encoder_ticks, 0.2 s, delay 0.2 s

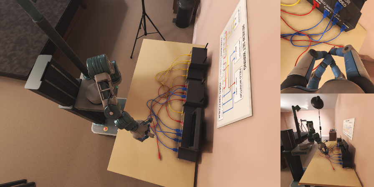R joints -46 115 20 107 -25 33 57, 450 -245 144, 43 -12 -89, -31 -95 -2, 2, tips 0 -10 158, 25 0 156, 0 11 157, 8 0 143. Torso joints 573. Base. Camera 506 -336 1064, -13 36 -92, 99 11 -10
1527,3353,2278,3266,1760,2425,2699,2,0,-10,158,25,0,156,0,11,157,8,0,143,573,0,0,2048

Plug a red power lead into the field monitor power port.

1454,3369,2268,3358,1679,2304,2612,1,0,-4,155,24,0,155,0,2,152,7,0,143,573,0,0,2048
